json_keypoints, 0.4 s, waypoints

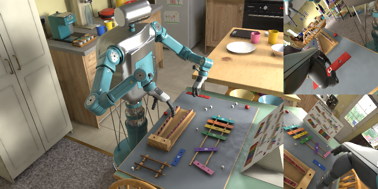R 456 -338 255, 0 0 -100, 100 0 0, 96, tips 15 -12 123, 21 106 124, 4 106 125. L 432 137 55, 0 0 -100, 0 100 0, 11, tips 18 -27 107, 18 -64 108, 7 -43 65. Base. Camera 1052 -1304 1098, -50 67 -54, 83 54 -9
{"right": {"points": [455.7, -337.4, 375.0, 397.6, -337.6, 255.0, 513.6, -337.5, 255.0], "thumb": [15.0, -12.0, 123.1], "index": [21.2, 105.6, 124.3], "middle": [4.0, 106.3, 125.3]}, "left": {"points": [432.0, 137.1, 174.6, 431.9, 152.9, 54.6, 431.9, 121.7, 54.5], "thumb": [17.5, -27.5, 107.2], "index": [17.7, -63.9, 107.6], "middle": [6.5, -43.5, 65.1]}, "base": [0.0, 0.0, 0.000]}

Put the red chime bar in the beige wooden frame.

{"right": {"points": [455.6, -337.6, 375.0, 397.6, -337.7, 255.0, 513.6, -337.6, 255.0]}, "left": {"points": [415.5, 18.8, 194.7, 415.2, 29.2, 74.7, 415.7, 9.2, 74.7], "thumb": [17.5, -33.3, 104.1], "index": [19.0, -56.2, 104.1], "middle": [6.5, -44.5, 63.2]}}
